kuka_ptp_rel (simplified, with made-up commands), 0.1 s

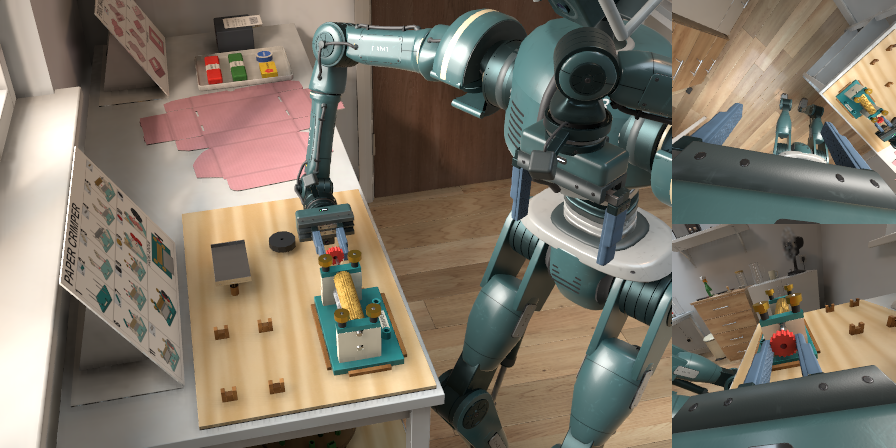R joints 53 80 -124 90 34 69 -167, 303 -329 81, 50 86 -8, 87 -50 0, 32. L joints 138 44 -107 96 -54 104 -129, 405 217 478, 0 0 -100, 0 -100 0, 110. Torso joints 414. Base. Camera 1103 657 1065, -51 -63 -58, -75 66 -4

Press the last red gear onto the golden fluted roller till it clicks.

R: PTP_REL {A1 0.03, A2 -0.08, A3 0.12, A4 0.27, A5 0.08, A6 -0.35, A7 -0.07}
R: GRIP(20.7)
